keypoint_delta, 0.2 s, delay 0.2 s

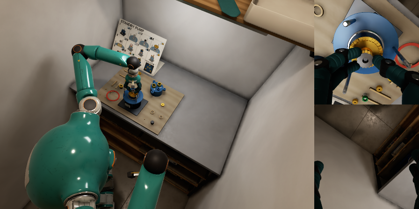R 55 787 183, 0 100 0, -16 0 99, 126, tips 0 -75 146, 12 74 147, -12 74 147. L -51 980 784, 1 100 0, -100 1 -1, 16, tips 0 17 145, 12 -15 146, -12 -17 146. Base. Camera 1145, 9 82 57, 99 -11 0

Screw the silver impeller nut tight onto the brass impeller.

R500500501 L501502501492500500505500500t500504500i500496500m500496500 B500500500
